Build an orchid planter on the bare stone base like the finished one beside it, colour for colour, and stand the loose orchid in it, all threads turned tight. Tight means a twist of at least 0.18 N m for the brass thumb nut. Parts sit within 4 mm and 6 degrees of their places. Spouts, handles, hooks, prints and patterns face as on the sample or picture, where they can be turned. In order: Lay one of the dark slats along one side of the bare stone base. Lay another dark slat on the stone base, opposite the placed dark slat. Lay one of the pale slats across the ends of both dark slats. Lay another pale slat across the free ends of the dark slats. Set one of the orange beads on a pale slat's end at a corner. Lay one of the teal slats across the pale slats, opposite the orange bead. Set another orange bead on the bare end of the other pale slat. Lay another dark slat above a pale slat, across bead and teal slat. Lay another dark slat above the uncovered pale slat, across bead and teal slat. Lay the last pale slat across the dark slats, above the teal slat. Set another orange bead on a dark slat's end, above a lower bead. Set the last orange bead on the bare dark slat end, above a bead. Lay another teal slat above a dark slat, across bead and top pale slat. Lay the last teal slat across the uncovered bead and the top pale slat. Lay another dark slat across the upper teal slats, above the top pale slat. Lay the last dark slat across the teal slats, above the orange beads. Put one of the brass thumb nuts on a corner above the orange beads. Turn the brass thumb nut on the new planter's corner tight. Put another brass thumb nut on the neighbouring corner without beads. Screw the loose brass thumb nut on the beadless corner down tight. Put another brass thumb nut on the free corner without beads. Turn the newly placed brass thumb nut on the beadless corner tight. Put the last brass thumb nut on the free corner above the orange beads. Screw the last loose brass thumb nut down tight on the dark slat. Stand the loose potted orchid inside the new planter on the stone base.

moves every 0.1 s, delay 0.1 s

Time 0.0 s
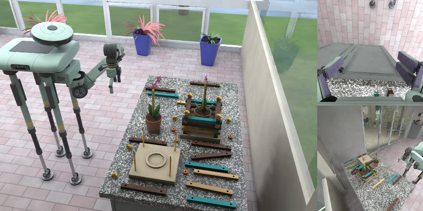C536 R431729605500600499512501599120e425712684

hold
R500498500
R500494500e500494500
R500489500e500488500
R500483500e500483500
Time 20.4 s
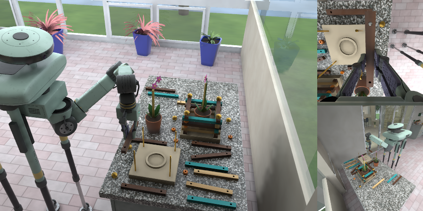C536 R469697465500600499402500520019e449671547

hold
R508500501
R515500503501499500500
R516501503
R514501503
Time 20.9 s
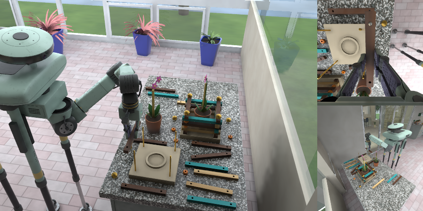C536 R471697466500600499402500520019e450672546

R511502502
R508502501
R504503501
R501505500
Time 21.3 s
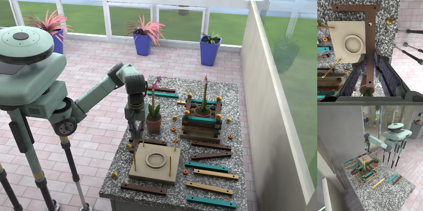C536 R477698467500600500402500519019e451672545

R500507500
R500508500
R500507500500499500500
R500505500
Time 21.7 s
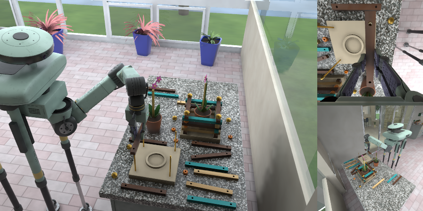C536 R477701467500600500402500519019e451674546

R500503500
R500503500
hold
hold
R500500500
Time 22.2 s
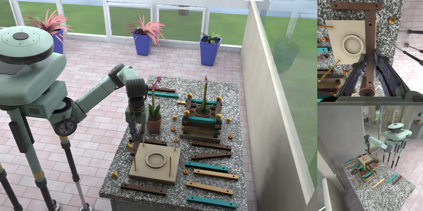C536 R477702467500600500402500519019e451674547

R500498501
R500497501
hold
R500501500
R500503500
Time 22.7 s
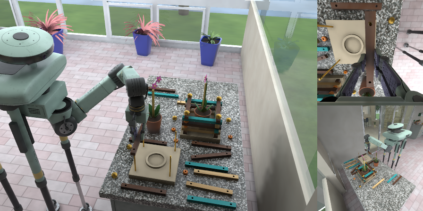C536 R477701467500600500402500519019e451674547

R500503500
R500502500
hold
hold
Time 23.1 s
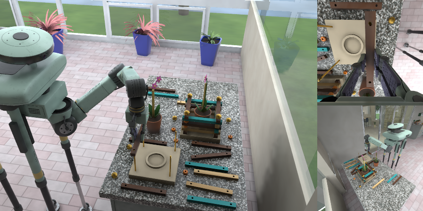C536 R477703467500600500402500519019e451674547

hold
R500498500
R500496500
hold
hold
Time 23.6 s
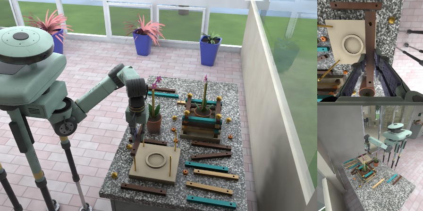C536 R477702467500600500402500519019e451674547

R500501500
R500502500
R500503500
hold
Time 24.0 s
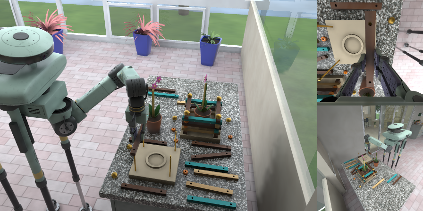C536 R477702467500600500402500519019e451674547

R500501500
hold
hold
R500513500
R500526500
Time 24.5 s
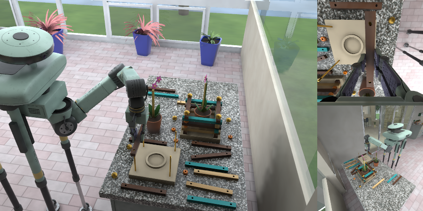C536 R477703467500600500402500519019e451674547

R501531500
R500530500
R500530501
R500530500
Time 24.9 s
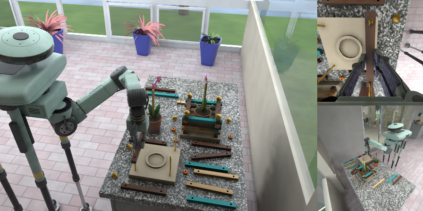C536 R477713467500600500402500519019e453680550

R500530500
R499529500
R500519500
R500508500
